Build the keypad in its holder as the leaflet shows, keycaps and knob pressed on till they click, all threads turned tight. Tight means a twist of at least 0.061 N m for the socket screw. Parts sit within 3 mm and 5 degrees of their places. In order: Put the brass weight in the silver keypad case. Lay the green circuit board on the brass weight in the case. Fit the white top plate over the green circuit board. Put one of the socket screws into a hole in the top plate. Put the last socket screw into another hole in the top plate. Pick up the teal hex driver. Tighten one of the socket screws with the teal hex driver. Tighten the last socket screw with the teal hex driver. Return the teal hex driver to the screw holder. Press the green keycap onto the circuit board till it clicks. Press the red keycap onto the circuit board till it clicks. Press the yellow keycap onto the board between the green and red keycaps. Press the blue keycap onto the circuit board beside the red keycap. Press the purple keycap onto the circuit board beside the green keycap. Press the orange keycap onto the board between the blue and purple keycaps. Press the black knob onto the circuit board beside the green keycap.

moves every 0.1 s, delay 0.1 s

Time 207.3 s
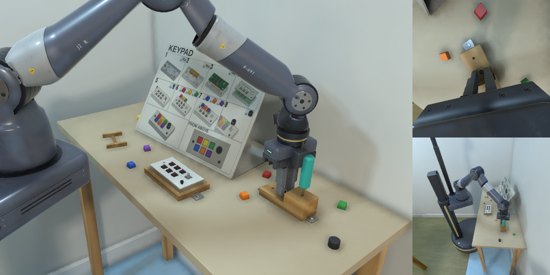C525 R548619431500600500589500546016e481509428

hold
hold
R499500500500500500497
hold
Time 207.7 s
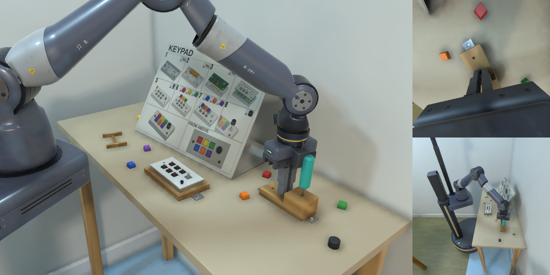C525 R548619431500600500589500546007e481509428

hold
R499500499
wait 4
R498500499
hold
hold
R499500500
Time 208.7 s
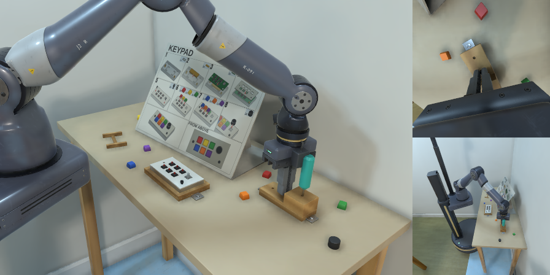C525 R547619431500600500589500546006e480509428

hold
R499497500
R498492500
R494483501500497500500
R486473505500493500500
R475471510501488500500
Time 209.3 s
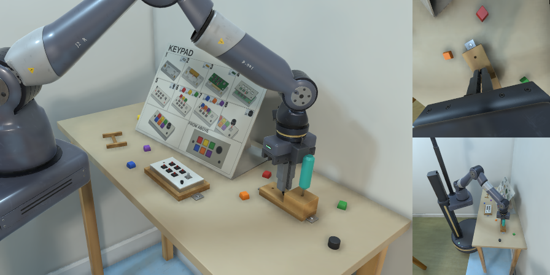C525 R546616431500600500588500548006e479506428

R463477516501483500500
R453485520500479500500
R449492522500476500500
R447496522500475500500
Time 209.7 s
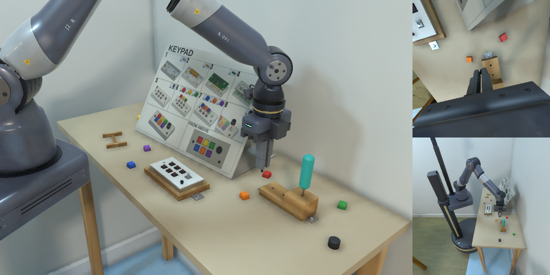C525 R532606438500600500574500568006e467492432

R447498522500475500500
R447498522500475500500
R447498522501475501500
R447497522501475501500
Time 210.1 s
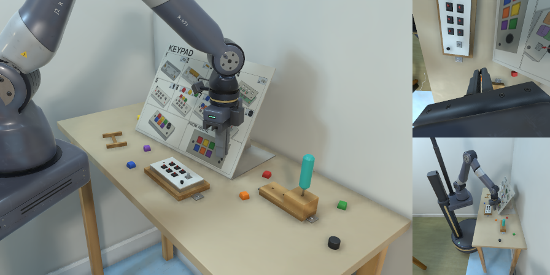C525 R509604448501600500543500590006e454482437

R447497522500475500500
R449501522500476500500
R454507520500478501500
R462515516501483501500
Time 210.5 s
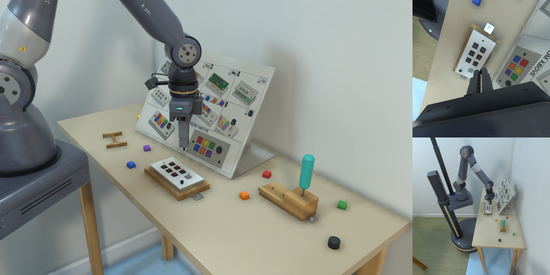C525 R486604458501600500507500600006e442475441

R474523510501488500500
R485524505500493500500
R494518501
R499510500
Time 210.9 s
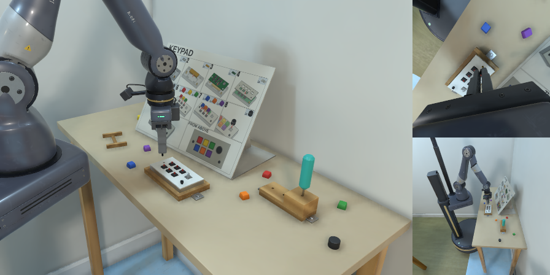C525 R474612463501600500487500599006e443477447

R500504499
hold
hold
hold
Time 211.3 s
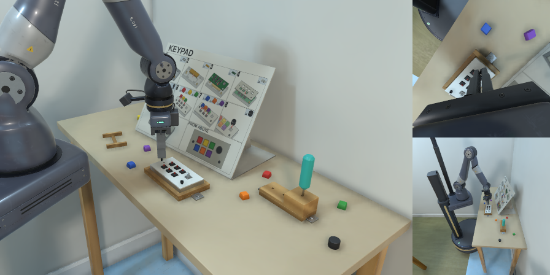C525 R474615464500600500486500599006e445478448

hold
hold
R501500499
hold
R500501499
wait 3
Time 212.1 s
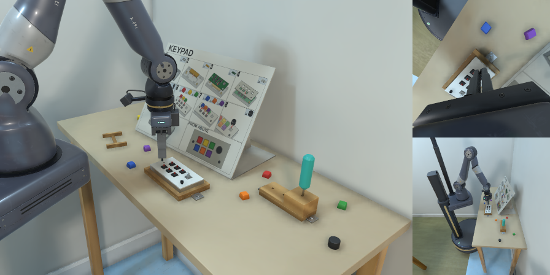C525 R474615464500600500487500599006e445478448

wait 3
R501501500
R502503500
R502504500
R501504500
R500503500
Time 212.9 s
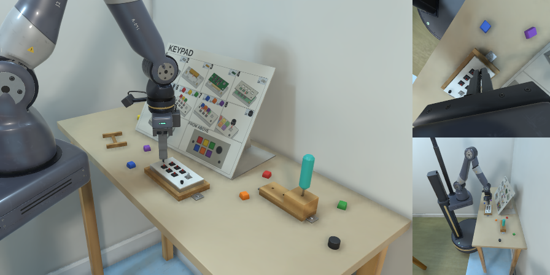C525 R475616464500600500486500599006e446479449

R500503499
R500502499
R500502500
R499503500
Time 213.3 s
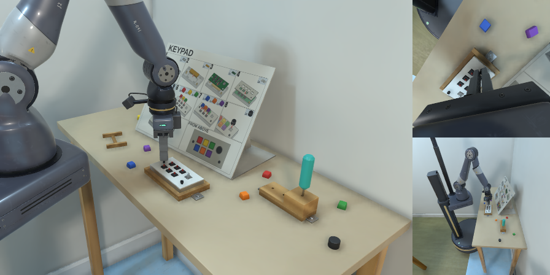C525 R475617464500600500487500599006e447480449

R499504499
R499504499
R500504499
R500504499
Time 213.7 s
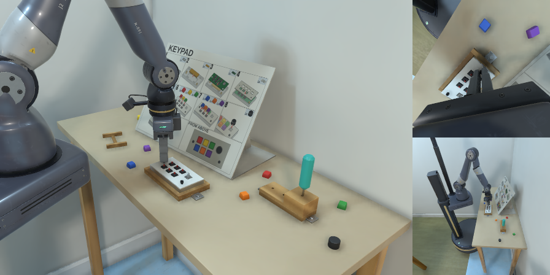C525 R475618464500600500487500599006e448481450

R500500499
hold
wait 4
R499501499500512500500
R499501499500526500500
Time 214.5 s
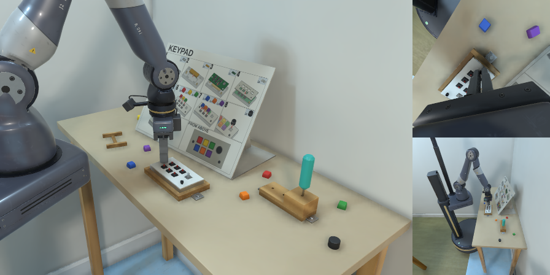C525 R475619464500600500487500599006e448481450

R499501499500541500500
R499501498500552500500
R499501498500557500500
R499501499500557500500
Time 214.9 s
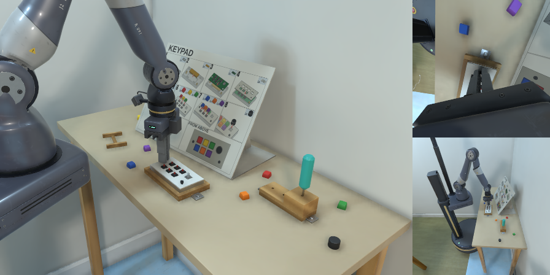C525 R475619464500600500542500591006e449481450

R499501499500558500500
R499501499500558500500
R499501499500558500500
R499501499499555500500
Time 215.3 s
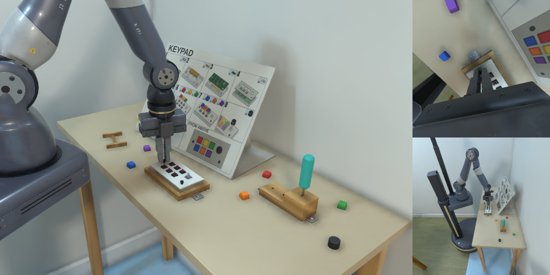C525 R475619464500600500597499526006e449481450

R499501499499543500500
R499501499500528500500
R499501499501521500500
R499501499500519500500
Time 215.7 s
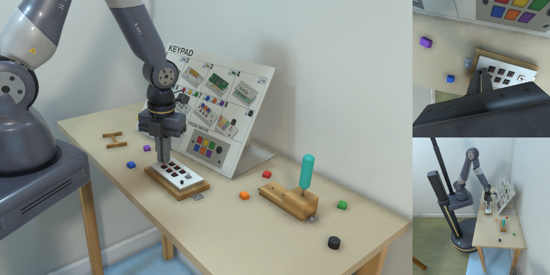C525 R475619464501600500593499463006e448481450

R499501499500519500500
R499501499500522500500
R499501499500535500500
R499501499500549500500
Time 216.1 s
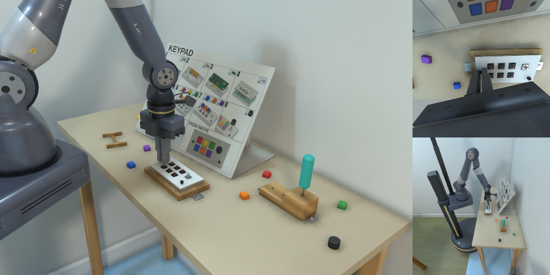C525 R475619464501600500577500436006e448481450

R499501499500556500500
R499501499500558500500
R499501499500558500500
R499501499500558500500
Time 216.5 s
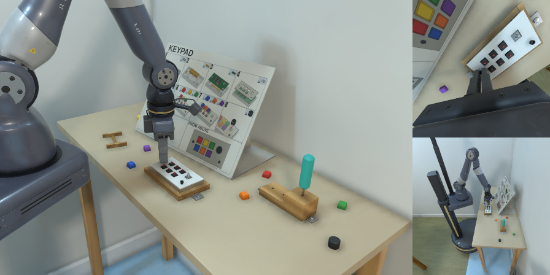C525 R475619464501600500509500400006e448481450

R500501499500558500500
R500501500500555500500
R500501500500542500500
R500501499500527500500
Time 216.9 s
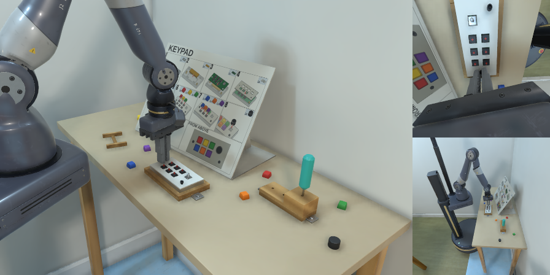C525 R475619464500600500430500428006e449481450

R500501499500520500500
R500501499500519500500
R500501499500519500500
R500501499500522500500
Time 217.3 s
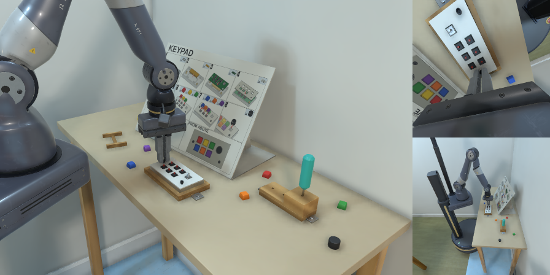C525 R475619464500600500409500458006e449481450

R500501499500535500500
R500501499500549500500
R500501499499557500500
R500501499499556500500
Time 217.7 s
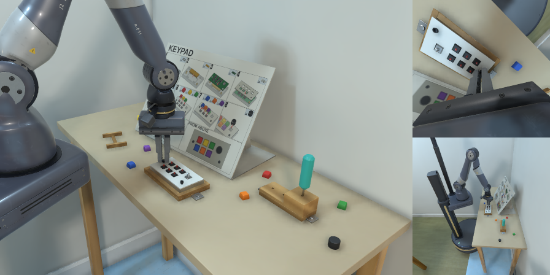C525 R475619464500600501400500508006e449481450

R500501499500545500500
R500501499500533500500
R500501499500519500500
hold
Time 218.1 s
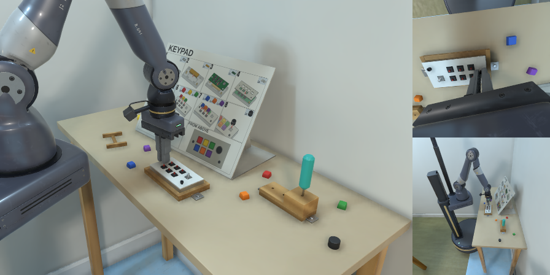C525 R475619464500600500428500570006e449481450

hold
R500501500500499500508
hold
hold
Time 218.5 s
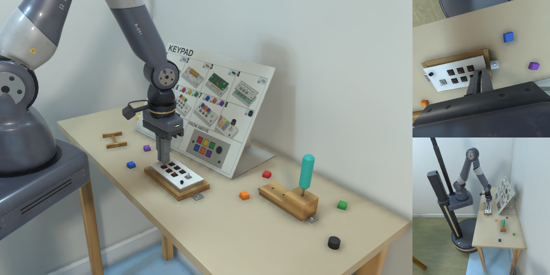C525 R475619464500600500432500574007e449481450

hold
R499499498
R500493498500499500500
R503486497500496500500
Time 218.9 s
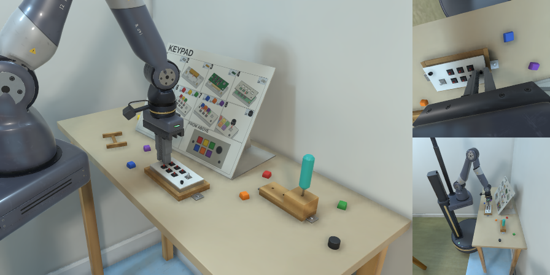C525 R475619464500600500432500573014e449481450

R509475495500487499500
R516468491500477500531
R524470486501466500500
R530477483501458500500
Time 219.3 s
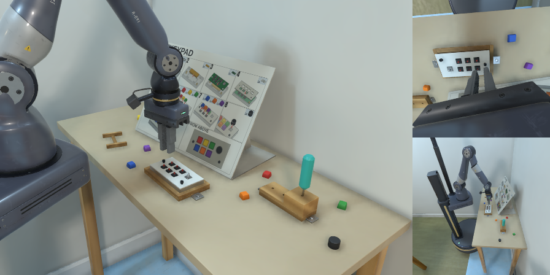C525 R479609462500600500419500559017e442476445

R532483482500455500500
R532487482500454500500
R532488481500453500500
R532488481500454500500
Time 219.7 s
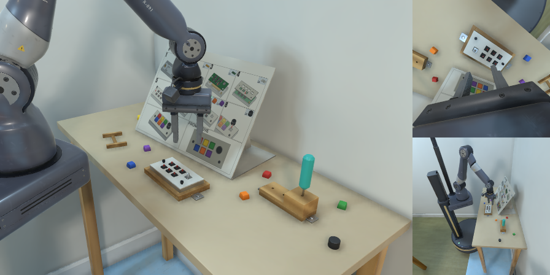C525 R492600455500600500400500497045e443475439

R532489482500454500500
R532489482501453500500
R532488482501453499500
R531488482500454499500
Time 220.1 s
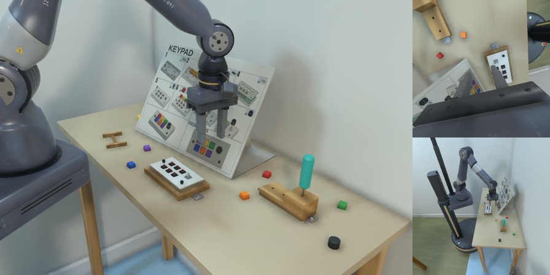C525 R507594447500600500425500434045e448477435

R532488482500453499500
R532489482500454500500
R532488481500454500500
R532488481500453500500
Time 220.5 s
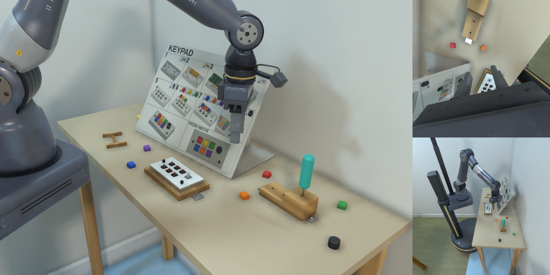C525 R521589439500600500485500401045e453480431

R532488482500453499500
R531489482501454499500
R531488482501454500500
R532489481500453500500
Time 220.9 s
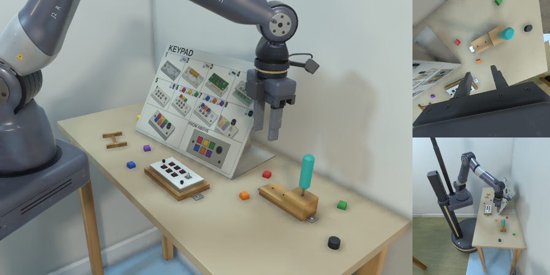C525 R535583432500600501552500415045e460485428

R532492482500454499500
R530497483500456499500
R525507485500462499500
R519516488500471500500
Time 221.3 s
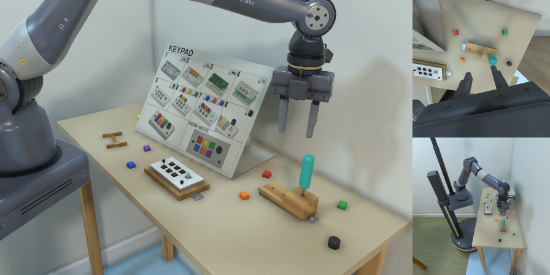C525 R549580424500600500594500467045e469494425

R510517493500483500500
R504514497500493499500
R500508499500498499500
hold
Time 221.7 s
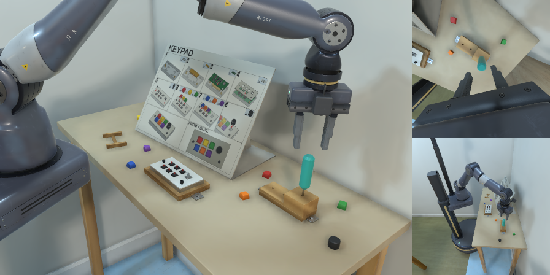C525 R555586421500600500600500495045e475501423

hold
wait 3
R498500500
hold
hold
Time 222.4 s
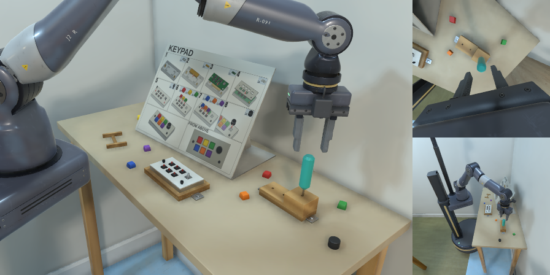C525 R555587421500600500600500496045e475501423

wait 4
R499505499
R499511499
R499519499499500501500
R499525499
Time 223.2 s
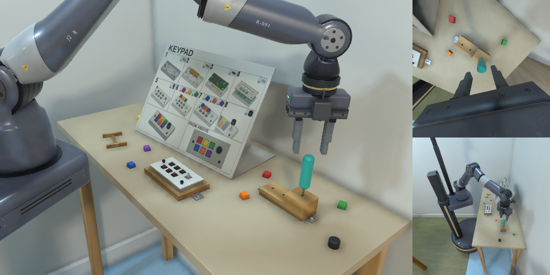C525 R555589421500600500600500496045e475501423

R499526500
R498523499
R499516499
R499509499
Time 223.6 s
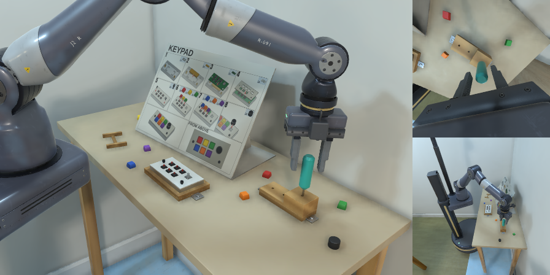C525 R555599421499600499600501496045e478506423

R499504500
hold
hold
R499500499500500500489
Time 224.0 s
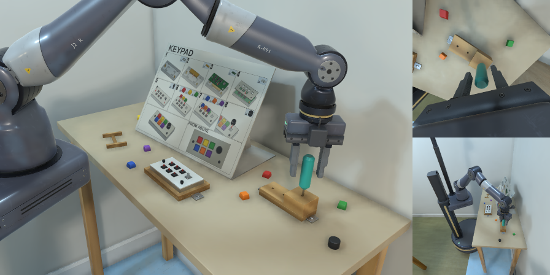C525 R555602421499600499600501496045e479507423

hold
hold
hold
R499500500500500500466
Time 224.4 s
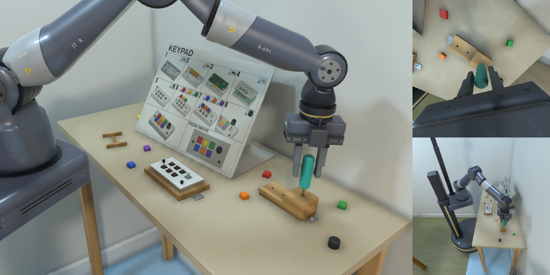C525 R555602421499600499600501496034e479507423

hold
hold
hold
hold
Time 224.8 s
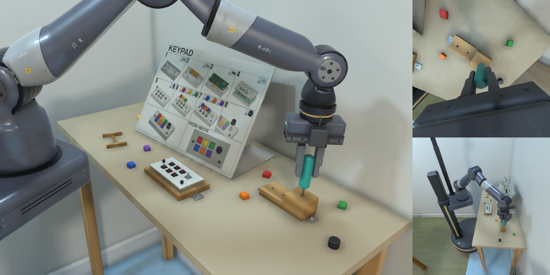C525 R555602421499600499600501496024e479507423

hold
R499495499
R499489499
R498480499
R496472500500498500500
R488466502500493500500
